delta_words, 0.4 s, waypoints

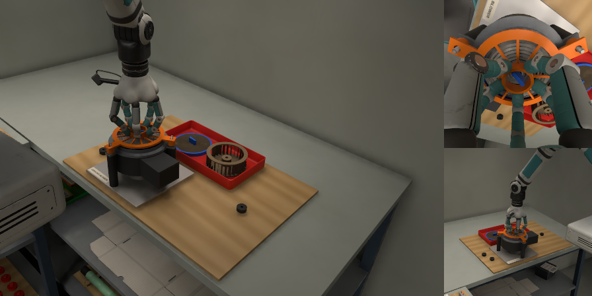R -173 501 857, 0 100 0, 91 0 42, 38, tips 0 -27 146, 25 -8 146, 16 21 146, -16 22 146, -26 -8 146. Base. Camera 652, 4 53 84, 100 -7 0

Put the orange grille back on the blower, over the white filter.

R down 3 close 15t500512495i483504491m490487493r509486493l514506493 B500500500
